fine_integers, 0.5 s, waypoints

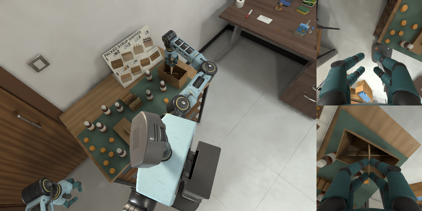R 260 -649 195, -2 -1 -100, -98 -19 2, 0, tips 19 -7 131, 19 7 131, -19 6 131, -19 -8 130. L 386 274 329, 0 0 -100, 0 -100 0, 20, tips 19 18 131, 19 -18 131, -19 -18 131, -19 18 131. Base. Camera -62 119 1148, 27 -39 -88, -92 -36 -12
26013,-64940,19545,24094,-19900,-152,0,1858,-666,13068,1857,675,13090,-1857,571,13119,-1857,-775,13035,38602,27408,32946,31415,17,-20,1955,1857,1769,13121,1857,-1806,13113,-1857,-1805,13113,-1857,1806,13113,0,0,0

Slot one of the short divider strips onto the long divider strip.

26012,-64937,14521,24125,-19833,-146,26,1857,647,12426,1857,-1234,12021,-1857,-1406,11964,-1857,948,12094,38588,27387,32953,31408,17,-32,1979,1857,1791,13127,1857,-1864,13140,-1857,-1864,13140,-1857,1864,13140,1,-6,0
